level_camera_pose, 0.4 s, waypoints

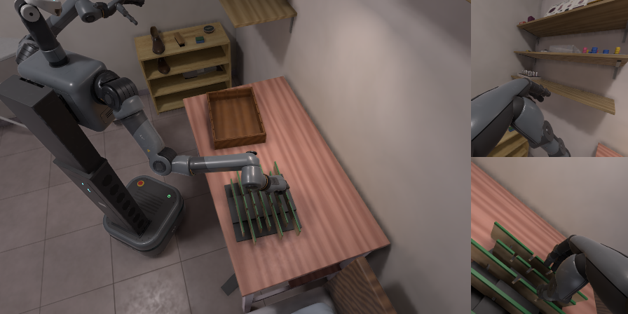R 149 1056 560, 6 100 1, 96 -6 28, 35, tips 17 18 124, 26 69 125, 6 70 125, -13 40 67. L -472 689 1324, 84 54 5, -19 38 -91, 96, tips 17 13 122, 29 -106 123, 6 -107 125, -18 -107 121. Base. Camera 1187, -1 82 57, 100 2 0
R537764390506600501596494528035t500500500i500500500m500500500r500500500 L382672581584554505481538409096t500500500i500500500m500500500r500500500 B500500500

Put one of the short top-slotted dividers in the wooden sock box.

R543768392506600501596494528018t500512498i499489499m500490499r500500499
